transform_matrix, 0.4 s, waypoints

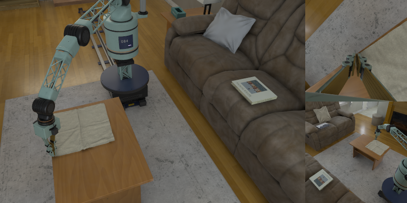R 909 -712 477, 12 -13 -98, -68 71 -18, 3. Base. Camera 1946 -478 1688, -69 28 -67, 36 93 1
matrix: -0.721 -0.682 0.120 0.909 -0.693 0.709 -0.129 -0.712 0.003 -0.176 -0.984 0.477; gripper: 0.003
base: 0.000 0.000 0.000

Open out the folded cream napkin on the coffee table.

matrix: -0.721 -0.682 0.121 0.909 -0.693 0.709 -0.129 -0.711 0.003 -0.177 -0.984 0.488; gripper: 0.024
